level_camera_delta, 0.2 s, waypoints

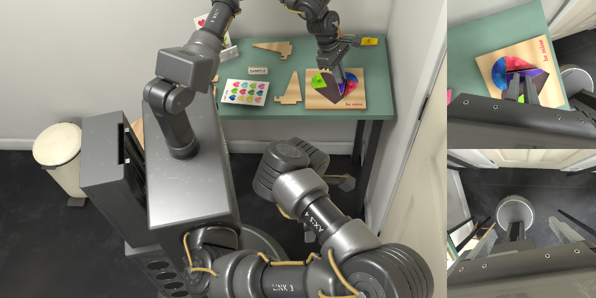R 41 894 428, 0 100 0, 15 0 -99, 110. L 217 1096 991, 27 94 -21, -61 0 -79, 11. Base. Camera 1152, -12 82 56, 99 15 0

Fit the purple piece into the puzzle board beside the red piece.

R500500500 L500500499500501500489 B500500500
